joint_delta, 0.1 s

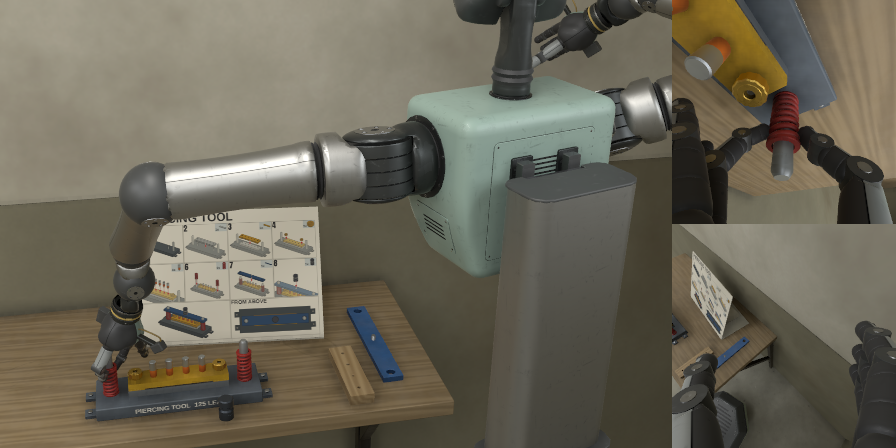R joints 56 131 -24 138 -34 30 -157, 411 -346 631, 71 33 -62, 51 -85 14, 126, tips 0 -75 145, 23 74 147, 0 74 147, -23 74 147. L joints 81 72 -123 85 -35 -15 50, 496 586 85, 29 20 -94, -62 78 -2, 24, tips 0 21 144, 23 -88 141, 0 -20 147, -23 -78 145. Torso joints 905. Base. Camera -1102 933 1106, 81 -43 -41, -47 -88 1

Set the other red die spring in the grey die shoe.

R499500501500500500501500 L499499500499501501500561t500546504i500511505m500459504r500503501 B500500500
